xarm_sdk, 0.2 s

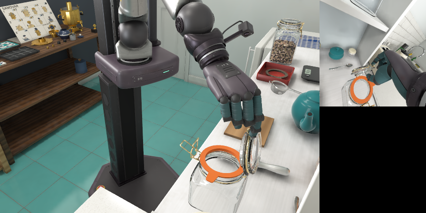R 683 -91 236, 28 8 -96, 94 -23 26, 19, tips 15 23 124, 15 70 125, 6 44 74, -10 40 66, -21 39 60. Base. Camera 929 -455 543, -70 47 -54, 55 83 0
arm.set_servo_cartesian([683.3, -91.0, 236.4, 165.0, -7.8, 78.1])
arm.set_gripper_position(165)
arm.move_thumb(15.1, 23.3, 124.1)
arm.move_index(15.2, 70.1, 124.9)
arm.move_middle(6.4, 43.9, 73.8)
arm.move_ring(-9.8, 39.9, 66.3)
arm.move_little(-21.5, 38.9, 60.0)
base.move(0.0, 0.0, 0.0)

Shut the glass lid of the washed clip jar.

arm.set_servo_cartesian([667.0, -100.6, 230.9, 156.9, -5.9, 74.8])
arm.set_gripper_position(162)
arm.move_thumb(15.4, 23.7, 124.1)
arm.move_index(14.9, 70.2, 124.9)
arm.move_middle(6.3, 44.0, 73.6)
arm.move_ring(-9.9, 40.0, 65.9)
arm.move_little(-20.8, 38.9, 59.8)
base.move(0.0, -0.1, 0.0)
